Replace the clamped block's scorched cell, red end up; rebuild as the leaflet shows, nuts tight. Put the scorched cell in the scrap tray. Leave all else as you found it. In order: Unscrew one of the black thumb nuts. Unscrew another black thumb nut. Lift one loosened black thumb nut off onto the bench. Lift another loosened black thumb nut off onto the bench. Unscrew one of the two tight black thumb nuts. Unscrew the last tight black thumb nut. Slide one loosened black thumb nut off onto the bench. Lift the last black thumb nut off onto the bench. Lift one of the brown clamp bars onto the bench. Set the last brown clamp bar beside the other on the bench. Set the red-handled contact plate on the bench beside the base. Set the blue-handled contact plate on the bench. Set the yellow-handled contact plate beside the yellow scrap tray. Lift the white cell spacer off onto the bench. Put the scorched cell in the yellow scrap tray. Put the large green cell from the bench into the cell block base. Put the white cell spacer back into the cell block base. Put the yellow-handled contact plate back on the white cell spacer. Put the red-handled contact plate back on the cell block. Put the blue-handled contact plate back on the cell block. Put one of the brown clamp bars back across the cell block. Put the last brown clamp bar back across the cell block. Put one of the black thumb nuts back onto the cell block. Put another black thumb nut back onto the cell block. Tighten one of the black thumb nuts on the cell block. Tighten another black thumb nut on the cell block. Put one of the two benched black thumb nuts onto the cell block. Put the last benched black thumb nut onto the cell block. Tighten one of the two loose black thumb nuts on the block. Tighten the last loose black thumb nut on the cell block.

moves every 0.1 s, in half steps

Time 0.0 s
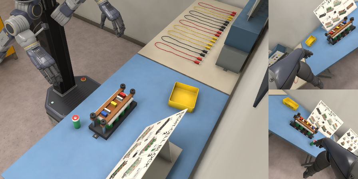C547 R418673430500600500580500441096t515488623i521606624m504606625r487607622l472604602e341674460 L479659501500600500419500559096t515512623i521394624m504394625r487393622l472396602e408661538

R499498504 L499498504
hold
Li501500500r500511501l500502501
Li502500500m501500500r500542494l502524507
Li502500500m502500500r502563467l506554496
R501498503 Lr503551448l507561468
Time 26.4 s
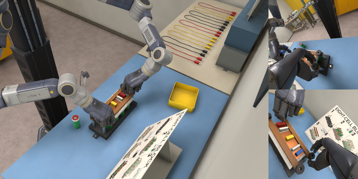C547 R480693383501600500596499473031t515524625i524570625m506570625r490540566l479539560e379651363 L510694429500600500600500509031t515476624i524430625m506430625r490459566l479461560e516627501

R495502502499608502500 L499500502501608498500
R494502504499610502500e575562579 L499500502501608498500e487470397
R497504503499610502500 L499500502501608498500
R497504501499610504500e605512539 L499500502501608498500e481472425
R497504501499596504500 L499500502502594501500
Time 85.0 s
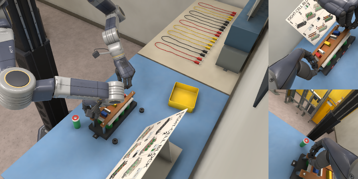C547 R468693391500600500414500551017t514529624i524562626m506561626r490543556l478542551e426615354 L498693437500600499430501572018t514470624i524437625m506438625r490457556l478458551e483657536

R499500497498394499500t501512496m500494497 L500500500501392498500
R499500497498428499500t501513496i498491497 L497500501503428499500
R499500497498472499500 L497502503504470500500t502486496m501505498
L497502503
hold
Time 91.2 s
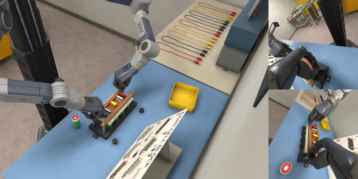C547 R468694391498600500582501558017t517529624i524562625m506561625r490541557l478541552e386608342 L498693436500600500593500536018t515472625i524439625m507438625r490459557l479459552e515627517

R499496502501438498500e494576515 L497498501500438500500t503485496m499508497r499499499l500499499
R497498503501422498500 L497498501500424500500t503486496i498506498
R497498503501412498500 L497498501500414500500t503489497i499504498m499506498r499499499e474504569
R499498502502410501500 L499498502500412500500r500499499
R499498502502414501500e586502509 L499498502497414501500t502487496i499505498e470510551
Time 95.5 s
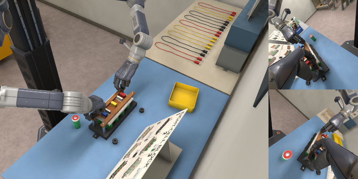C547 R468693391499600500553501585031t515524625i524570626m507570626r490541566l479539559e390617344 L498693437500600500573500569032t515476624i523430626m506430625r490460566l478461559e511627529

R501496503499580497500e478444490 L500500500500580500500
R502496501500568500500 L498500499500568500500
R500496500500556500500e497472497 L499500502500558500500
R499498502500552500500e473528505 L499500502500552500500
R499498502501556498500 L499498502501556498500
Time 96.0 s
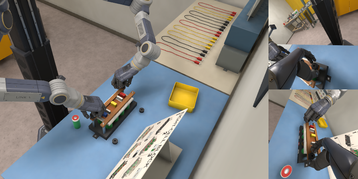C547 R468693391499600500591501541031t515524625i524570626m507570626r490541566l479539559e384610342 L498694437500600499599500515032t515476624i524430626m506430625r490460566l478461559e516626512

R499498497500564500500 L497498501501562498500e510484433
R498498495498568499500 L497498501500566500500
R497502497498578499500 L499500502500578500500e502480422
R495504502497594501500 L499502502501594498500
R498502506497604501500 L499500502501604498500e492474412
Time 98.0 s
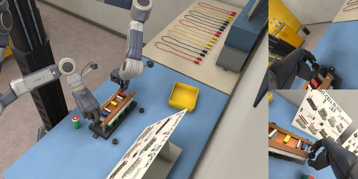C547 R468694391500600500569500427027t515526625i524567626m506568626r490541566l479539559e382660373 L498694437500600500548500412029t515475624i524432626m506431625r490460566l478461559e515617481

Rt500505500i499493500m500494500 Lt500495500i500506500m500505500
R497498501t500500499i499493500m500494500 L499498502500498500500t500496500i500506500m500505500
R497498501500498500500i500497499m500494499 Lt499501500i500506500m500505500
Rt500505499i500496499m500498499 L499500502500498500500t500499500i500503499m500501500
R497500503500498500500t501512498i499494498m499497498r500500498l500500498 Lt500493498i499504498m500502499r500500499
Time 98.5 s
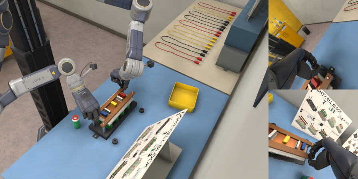C547 R468693390501600500569499428020t515527624i524562626m507562626r490541566l479539559e381659373 L498694437500600500549500413021t515473625i524438626m507437626r490460566l478461559e515617481

R497498503500490500500t501517496i498492497m499495497r500500497l501500497 L500498500500490500500t501487497i499506498m500504498r500500497l501500498
R497498501500452500500t501513496 L499498502500452500500t502484495i499508497m499506497
R498496499500412500500t501513497i498491497m500493497r500500497l501501497 L497498501500412500500t502486496r500500497l501500497e509522555
R499496497500396500500t501514496r500500497 L497498501500396500500t502486496i498509497m499508497r500500497
R501494496500396500500t500515496i499490497l500500498e492356401 L497496501498398499500l500500498e506524586
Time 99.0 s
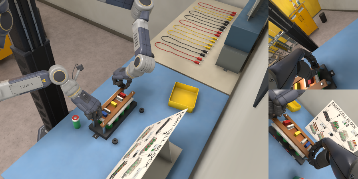C547 R468693391500600500597500475017t516530624i524562626m506562625r490540561l479540555e373643358 L498694437500600500587500452018t515470624i524438625m506436625r490460562l479460556e517621492

R503492497500412500500r500500497l500500498 L497496501498414499500r500500497l500500498
R503492497501430498500t499515496l500501498 L498498499499430502500l500500498e497516565
R504492500503438499500 L498498499499438502500
R504494501501444498500r500501498l500501498 L498496499498444499500r500499497l500499498
R502494501501450496500e556418487 L498496499498450499500e492508550
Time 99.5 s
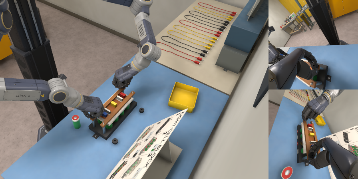C547 R468693391499600499591501542017t516529625i525561626m506561625r490541558l479541552e385609342 L498693437500600500598500518018t516470624i524438625m506437625r490460559l479460553e516626511

R502494501501454498500e522482498 L498498499500452500500
R501496503499454497500t499515495r500501499l500501499e492544505 L498498499500454500500m500506498r500499499l500499498
R499496502501444498500e485576511 L498498499498446499500
R497498501503426499500 L498498499498428499500
R497498501502414501500i497491497r499501499 L498498499500416500500r499499499e477500568
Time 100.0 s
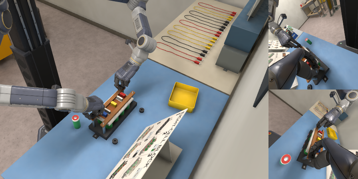C547 R468693391500600499557500582016t516530624i525561626m506562625r490542556l478542551e387617344 L498693437500600500575500566018t516470624i524438625m506437625r490458557l478459551e512628526

R499498502500410500500 L498498499501412498500
R499498502500412500500t500512497m500494498 L498496499500414500500e472508552
R498498499500416500500t500514496 L501496498500418500500e463534542
R500498500500418500500i498490497 L503496499500418500500
R500498500500418500500e586488521 L502496501498416499500e444572518
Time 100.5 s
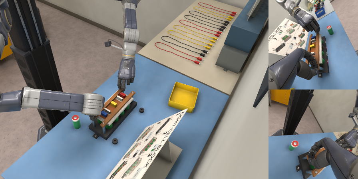C547 R468693391501600500479500598017t515530624i524561626m506562625r490543556l478542551e407619347 L498693436500600501505499600018t516471624i524439625m506437625r490458556l478459551e503633539

R500498500500416500500 L502498501498414499500
R500498500497408501500e588482533 L501498503501408498500
R498498499498400499500e592468539 L499500504503398499500
R498498499498394499500 L499500504501392498500
R498500499498392499500e570472541 L500500500501392498500
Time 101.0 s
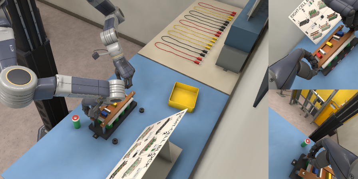C547 R468693391501600500410501544017t515530624i524561626m506562625r490543556l478542551e429613355 L498693436500600499425501566018t515471624i524439625m506437625r490458556l478459551e480660532

R498500499497424501500 L499500502503422499500
R498498499499468502500t500511497i498492497m501495498 L497500503504466500500i499505499r500499500
Rt500510497 Lt502483495
hold
Rt501511497i499493498m500495498 L499500504t502485496
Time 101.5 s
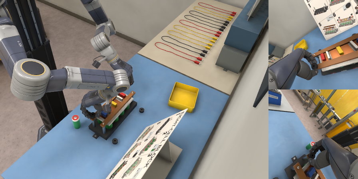C547 R467693391500600500401500510017t514529624i524561626m507562625r490543556l478542551e435611359 L498693436500600500406500535018t515471624i524439626m506438625r490457556l478459551e471668521

R499500502498502499500t501505499i499497499m500498499 Lt501494499i500503499m500503499
Rt501500500i500501500m500501500 Lt500501500i500500499m500500499
R499498502500506500500t500498500i500502500m500502500 L499500504500504500500t500502500i500498500m500498500
R499498502500512500500t500497500i500503500m500503500 L496500505500512500500t500503500i499497500m500497500
R497498501501540498500t500496500i500503500m500504500 L499500504500542500500t500504500i499496500m500496500
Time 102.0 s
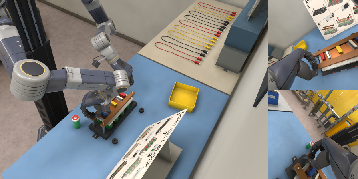C547 R468693391500600500401500515022t514527624i524564626m506565625r490543556l478542551e435611359 L498693437500600500408500539023t515474625i524437626m506436625r490457556l478459551e472667522

R497498501501580498500t500496500i499508500m500506500r500498502l500499501e455516471 L499500504500580500500t500505500i500492500m500495500r500501502l500501501
R499500502500600500500t501497500i499506499m500504500r500498506l501498505 L499498502500600500500t500502500i500494500m500496500r500502506l501502505
R499500502500602500500t501499500i500503499r500500505l500498504e427518462 L500496500499604502500r500501504l500501504
R497498501501596498500r500500503l501498504 L501496498499598502500r500503504l501502504
R498496499501588498500r500500502l501499504e420510468 L499494497499590502500r500502504l501501504
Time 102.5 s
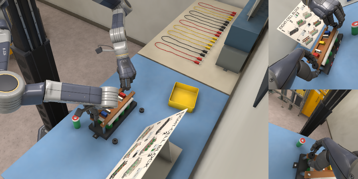C547 R468693391500600499447501585031t514524624i524570625m506570625r490541561l478540555e417616349 L499693437500600501470499595032t515477625i523430626m506430625r490459561l478461555e494645540

R496498500503582499500r500500502l501499504 L497496497499584502500t500499500
R496500500502580501500r500500502l500500503e422506479 L497496497497580501500l500499503e560420477
R497498501500580500500r500500502 L496498499497578501500r500499502l500500501
R497498501500580500500r500500502e426496487 L496498500497582501500l500500501
R497498503501584498500 L496498500497586501500
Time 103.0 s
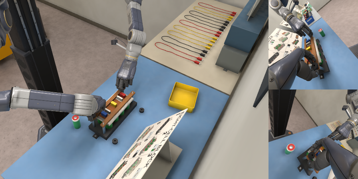C547 R468693391500600500522500598031t514524624i524570625m506570625r490541564l478539559e396617344 L498693436500600500545499589031t515476625i523430626m506430625r490460566l479461559e509626534

R499496504499586497500e437478491 L497500501499586502500
R500496504498584499500r500499501e466450489 L497500501500584500500
R501496503500574500500e498426489 L498498499500574500500
R502496501503558499500 L500498500500560500500
R499498502503548499500e503476499 L499500502500550500500
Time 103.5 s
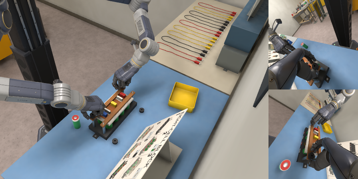C547 R468693391500600499578501563031t515524624i524570625m506570625r490540566l478539559e389603342 L498693436500600500591500541031t515476625i523430626m506430625r490460566l479461559e515626517

R499498504500546500500e466544504 L499500502500546500500
R497498501500550500500e431608519 L497500501500550500500
R500498496501562498500 L497498501501560498500
R499500491498570499500 L497498501501568498500
R497502497497580501500 L499500502500580500500e502480422
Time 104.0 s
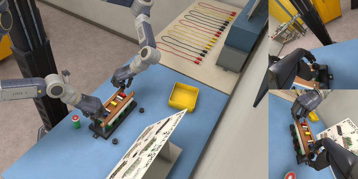C547 R468692390500600501600500510031t515524624i524570625m506570625r490540566l478539559e374628349 L498693436500600500599500483031t515476625i523430626m506430625r490460566l479461559e517623501

R497504503497594501500 L501502503500594500500
R498502506498604499500 L501500503501602498500e492474412
R500502504498608499500 L499500502501606498500
R499502504497580501500 L497500501500578500500e490480447
R496504505497536503500 L497500503500534500500
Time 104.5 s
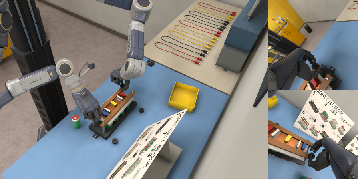C547 R468693390501600501570500429031t515524624i524570625m506570625r490540566l478539559e380660373 L498693436500600500550500414031t515476625i523430626m506430625r490460566l479461559e515617482

L499498502500508500500
hold
hold
hold
R499498504t500505500i500496500m500495500 L499500504t500494500i500506500m500505500
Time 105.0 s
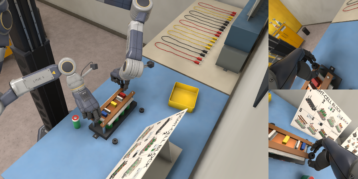C547 R468693390500600499568499426031t515524624i524570625m506570625r490540566l478539559e381660374 L498693436500600500547500412031t515476625i523430626m506431625r490460566l479461559e515617481

R498498506502498501500
Rt500505500i500496500m500495500 L497500503501498498500t500494500i500506500m500505500
Rt500504500i500496500m500495500 L497500501t500498500i500506500m500505500
Rt500504500i500496500m500499500 Lt500500499i500506500m500505500
Rt500499500i500496500 Lt500496499i500502499m500501499
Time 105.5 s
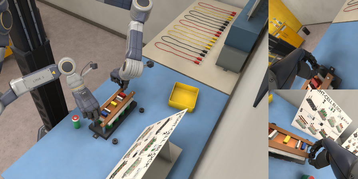C547 R467693391500600500568500427020t515529625i524564625m506565626r490540566l478539559e381660374 L498693437500600500548500412020t515472625i524438626m506437626r490460566l479461559e515617481

R497500501500498500500t500501499i499500500m500498499 L499500502498498499500t501490497i500503498m500503498r500500499l500500499
R497500501500490500500t501507498i499498499m500494498r500500499 L500500500498490499500t501484496i499505498m500504498r500500497l501500497
R497498501500452500500t501512497i499496499m500493498r500500497l501500497 L497498501500452500500t501484496i499507498m500506498
R497496501500412500500t501511498e450412411 L497498501500412500500m500507497r500500497l501499497e509520555
R499496497500394500500t500511497r500500497 L497498501497396501500t502486496r500500497l501499497
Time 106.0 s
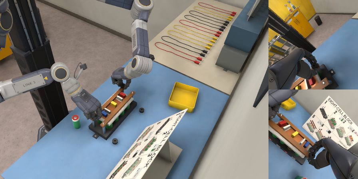C547 R467693391499600500594501465018t517531624i524563625m507564626r490540563l479539557e375651364 L498693436501600500582499443018t515469624i524438625m506436625r490460562l479461556e516619487

R501494496503394499500t499512497i499495499m499494498r500500497l501501497 L497498501497396501500e508522586
R503492497503412499500t498513496i499494498m499493497 L497498501499412502500r500500497l500500498
R505494498501430496500t498514496r500500497e540372438 L497498501500428500500
R504494500501436496500r500501497l500500498 L497498501500436500500r500499497l500500498
R504492500501440498500l500500498e563388468 L497498501498442499500
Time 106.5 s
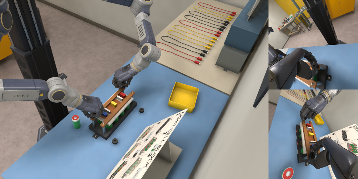C547 R468693391499600500592501539017t517530624i524562625m506563625r490540559l479540553e380615344 L498693436501600500599499514018t515470624i524438625m506437625r490460558l479460553e516625508

R504494500501446498500t497514496r500501498e548434486 L497498501498446499500
R504494501500450496500r500501498l500501498e515498499 L497498501499448502500r500499498l500499499
R501496503500446496500e492556510 L496498500499448502500
R499498502501432498500e501576515 L496498500498434499500e484504560
R499498502503418499500t497515495i499496499r500501499l500501500 L496498500498420499500t502485496r499498499l500499499
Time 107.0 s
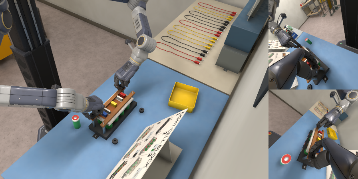C547 R467693391500600499557501582017t516530625i524562625m506563625r490541557l478541551e385617344 L498693437501600500575500566018t515470624i524438625m506437625r490458556l478459551e513627524

R499498502502412501500 L498498499500414500500
R499498502500410500500e581508507 L498498499500412500500
R501498503500414500500 L498496499500414500500e468520546
R501498503502418501500 L500496500498418499500
R499498502502416501500e587494520 L500496500498418499500e448562525
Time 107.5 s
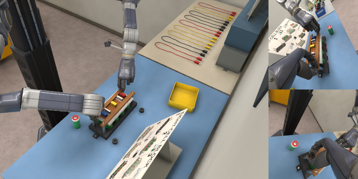C547 R467693391500600500480500598017t515531624i524563625m506564625r490542556l478542551e404620346 L498693436500600500505500600018t515470625i524438625m506437625r490457556l478458551e504631539

R499498504500414500500t497513496i499495498r499501499 L502496501500416500500
R499498504498410499500e589484529 L501498503500412500500
R499498504500402500500e594472535 L499500504501402498500
R499498504500394500500e593468541 L496500505501394498500
R499498504500390500500 L499500502501390498500
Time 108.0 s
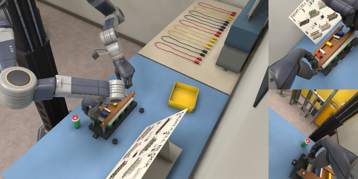C547 R468693391501600500410501544017t514531624i523563625m506564625r490543556l478542551e427614354 L498693436500600499424501565018t514470625i524438625m506437625r490457556l478458551e483658534

R499498504499404502500e564482541 L498500499501404498500t504485496
R497498503499444502500 L497500503503444499500e444540438
L497502503
hold
hold
Rt499509497i500497499m500495498 Lt503489497i499504499m500504499
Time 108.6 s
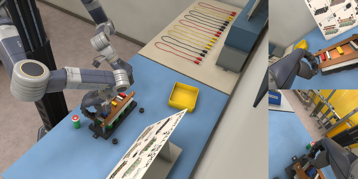C547 R468693391500600500401500511017t514531624i523562625m506564625r489543556l478542551e435611359 L498693436500600499406501535018t515470625i524439625m506437625r490457556l478458551e470668521

Rt500502500i500499500m500499500 Lt501498500i500501500m500501500
R497498503500506500500t500499500i500501500m500501500 L497502503502506501500t500501500i500499500m500499500
R497498503500518500500t500498500i500503500m500503500 L496502505502518501500t500502500i500498500m500498500
R499500504500552500500t499497500i500504500m500504500 L497500503503554499500t500503500i500496500m500496500
R499500502500588500500t500496500i500505500m500505500r500499501l500500501e452516469 L499500504503590499500t500506500i500494500m500495500r500501501l500500501
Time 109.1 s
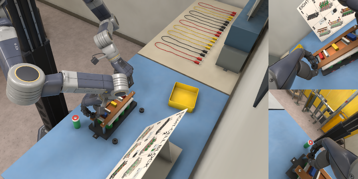C547 R468693391500600500408500538025t514527625i524566625m506567626r489543556l478542551e432614357 L498693436501600500421501561025t515474625i524435626m506433625r490457556l478458551e475664527

R498498499500602500500t500496500i500505501r500498504l501498503 L500498504502602501500t500504500i500494500r500502504l500501504
R498498499500602500500i500502501l500499503e420520462 L502498501501602503500r500501503l501503504
R497498501500594500500t501499500i500501501r500499507l501498505 L503496499499596502500r500501506l501501504
R498498499500586500500m501500500e425508472 L501496498499588502500
R498498499500582500500l500500503 L498498499499582502500t500499500r500500504l500500502
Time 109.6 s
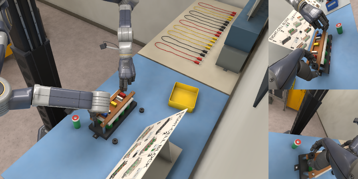C547 R468693391500600500473500596031t515524625i524569626m506570626r490541563l478539557e412617348 L498693436500600501498499600032t515477625i524430626m506430625r490459563l478460556e500637540

R496498499500580500500r500500502l500500502 L498498499498580499500r500500502l500500502
R496500500501578498500r500500502e422504486 L497500501498580499500r500500502
R497500503501580498500l501500501 L496500500499582502500l501500502
R497498503500584500500l501500501e428492492 L496498500499586502500r500500502
R499496504500586500500 L497498501499586502500r500501501
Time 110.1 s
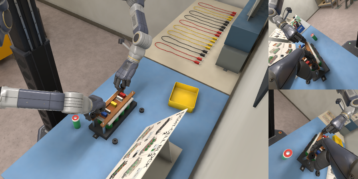C547 R467693391500600500549500587031t515524625i524569626m507570626r490541566l479539559e390618344 L498693436501600500569500572031t515476625i524430626m506430625r490459565l479460559e511626530

R501496503500584500500e470446489 L499500502500584500500r500501501l500501501
R501496503500572500500 L499500502500572500500
R500496500500558500500e500456494 L500500500500558500500
R499498502501550498500e480512503 L499500502500552500500
R500498500501552498500e457560512 L499498502501552498500
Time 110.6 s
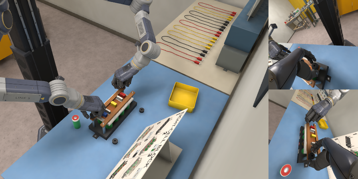C547 R468693391500600500590500544031t515524625i524569626m507570626r490541566l479539559e385608342 L498693436500600499598500519031t515476625i524430626m506430625r490460566l478461560e516625513

R498498499500560500500 L497498501501558498500
R497498497500566500500 L497500501500566500500
R498500495498574499500 L499500502500572500500e503484422
R496504500497588501500 L499500502501586498500
R496504505497602501500e516636589 L499500502501600498500e494472408
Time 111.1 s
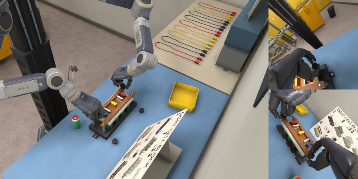C547 R467693390500600501596500473031t515524625i524569626m507570626r490541566l479539559e372640356 L498693436500600499586499449031t515476625i524430626m506430625r490460566l478461560e517622495

R500502504497608501500 L499500502501606498500
R500502504497594501500 L499500502501594498500e488478434
R496504505499554502500 L499500502502554501500
hold
R497502501
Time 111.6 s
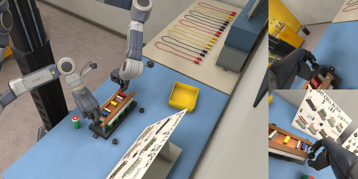C547 R467693391501600501568500427031t515524625i524569626m507570626r490541566l479539559e381660373 L498693436500600500547500412031t515476625i524430626m506430625r490460566l478461560e515617481

R497500501499500502500
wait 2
R499500502
hold
R499500502
R499502502
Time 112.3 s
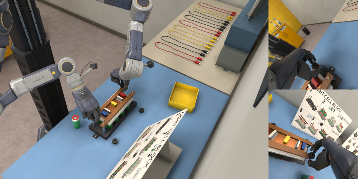C547 R468693391500600501568500427031t515524625i524569626m507570626r490541566l479539559e382660373 L498693436500600500548500412031t515476625i524430626m506430625r490460566l478461560e515617481

hold
hold
R499496502498500499500t500503500i500496500m500498500 Lt500496500i500502500m500502500
Rt500506500i500493500m500494500 L499498504t500493500i500506500m500505500
Ri500493500
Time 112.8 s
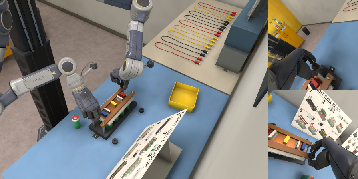C547 R468693391500600500568500427023t515527625i524565626m507566626r490541566l479539559e382660373 L498693437500600500548500412023t515472625i524434626m506433625r490460566l478461560e515617481

R497498501498498499500t500505500i500493500m500494500 L499498502498498499500t500494500i500506500m500505500
Rt500500499i500493500m500494500 Lt500499499i500506500m500505500
Rt500502499i500497499m500499499 Lt501497499i500501500m500501500
R497500503500498500500t500508498i499495498m499497498 L497500501500498500500t501491498i499503499m500502499r500500499
R497498503502490501500t501514497i499494497m499496497r500500497l500500497 L497498501500490500500t502485496i498505498m500504497r500500497l501499498
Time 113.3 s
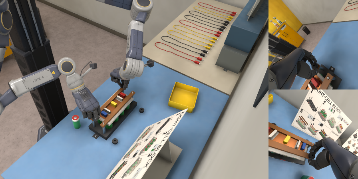C547 R468693391500600499570499429018t515529624i524562626m506564625r490541566l479539559e381660373 L498693436500600499550499413019t515470625i524437626m506436626r490460566l478461559e515617482

R497496501499452502500t501516496i498491497m499493497 L497498501500452500500t502483495i498507497m499507497e505508526
R498496499499412502500r500500497l501500497 L497498503500414500500i499508497r500500497l501499497
R499494497500394500500r500500497l501501498e458378401 L497498503500396500500r500500497e510524576
R500494496503396499500l501501498 L497498503499396502500l501500498
R502492494503412499500r500500497l500500498 L497496503499412502500r500500497l500500498e502520580
